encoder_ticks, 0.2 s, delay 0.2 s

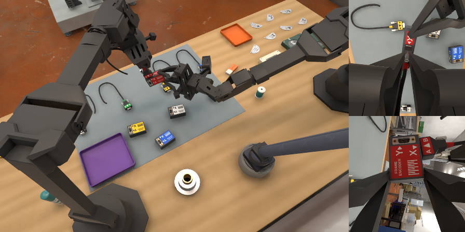R joints 75 44 73 76 -47 20, 366 131 137, 86 49 -15, 6 20 98, 39. L joints 39 9 83 9 79 121, 380 174 199, 2 -20 -98, -99 12 -4, 6. Camera -88 302 678, 47 -21 -86, -48 -88 -5
2906,2544,2877,2916,1513,2275,39,2490,2152,2997,2146,2952,3422,6

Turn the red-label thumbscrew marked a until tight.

2906,2544,2877,2916,1513,2278,29,2491,2152,2997,2146,2953,3031,20
